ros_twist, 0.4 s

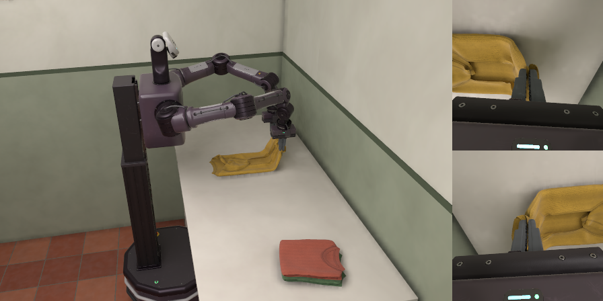R 593 -75 119, 0 14 -99, -100 0 0, 2. L 593 69 120, 0 -14 -99, 100 0 0, 4. Base. Camera 66 -1735 1087, 13 86 -49, 99 -17 -2

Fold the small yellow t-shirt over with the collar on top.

right_twist: {linear: {x: -0.074, y: -0.001, z: 0.045}, angular: {x: 0.00, y: 0.00, z: 0.00}}
right_gripper: {position: 0.000}
left_twist: {linear: {x: -0.074, y: 0.001, z: 0.046}, angular: {x: 0.00, y: 0.00, z: 0.00}}
left_gripper: {position: 0.000}
cmd_vel: {linear: {x: 0.000, y: 0.000}, angular: {z: 0.000}}
